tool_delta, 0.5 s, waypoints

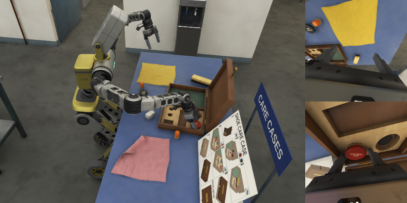R 285 996 936, 44 89 -10, 21 0 98, 71. L 36 808 1537, 33 92 -20, 53 0 85, 110. Base. Camera 1037, 2 66 75, 100 -3 0

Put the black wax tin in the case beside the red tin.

R495500490500501500497 L500500500 B500500500
